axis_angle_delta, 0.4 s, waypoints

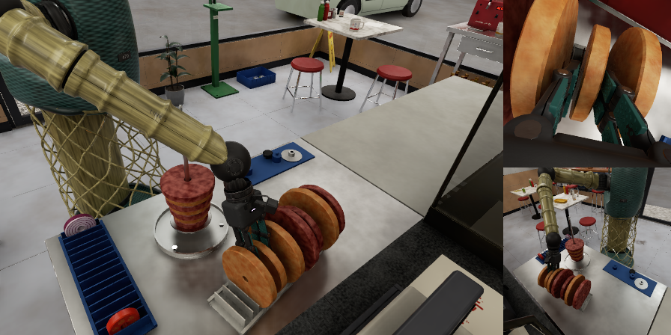R 917 -408 125, 37 -11 -92, -30 -95 -1, 29. Camera 1090 -871 744, -31 73 -60, 90 42 5

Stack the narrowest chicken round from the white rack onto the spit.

position: 0.0 0.1 -0.1; rotation: 0.63 0.77 -0.03 0.1; gripper: 1.3
